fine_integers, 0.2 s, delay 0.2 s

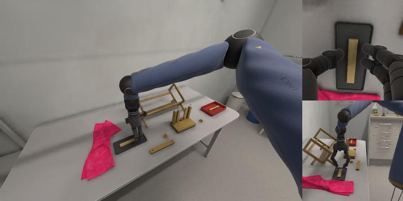R 536 240 58, 0 0 -100, -72 -69 0, 33, tips 0 -29 176, 15 27 179, -15 27 178. Base. Camera 141 23 597, 81 23 -53, 27 -96 0
53576,23958,5840,-28894,12278,46,3333,0,-2869,17644,1517,2724,17856,-1517,2704,17784,0,0,0

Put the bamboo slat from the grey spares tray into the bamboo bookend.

53642,23994,2251,-28906,12165,41,3388,0,-2851,17719,1517,2732,17851,-1517,2767,17830,-2,-4,-1
